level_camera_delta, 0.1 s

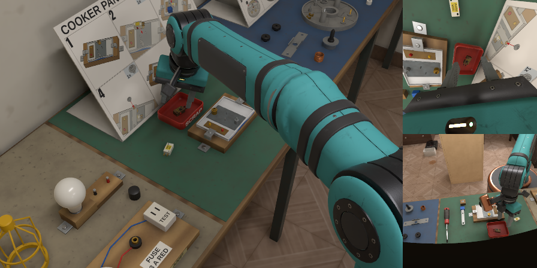R -61 711 806, -18 96 20, -97 -20 10, 50. Camera 788, 0 72 70, 100 0 0

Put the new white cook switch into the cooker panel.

R494500471484557504500
